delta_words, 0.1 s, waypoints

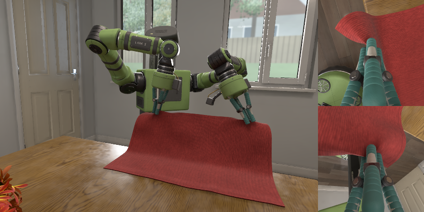R -5 139 743, -19 98 7, -76 -10 -64, 6. L 296 140 630, 38 85 -36, -18 -32 -93, 8. Camera 1042, 0 16 99, 100 -2 0

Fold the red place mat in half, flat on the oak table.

R left 20 down 17 near 49 tipleft 1 open 1 L left 19 down 16 near 45 tipnear 7 ccw 3 tipleft 6 close 1
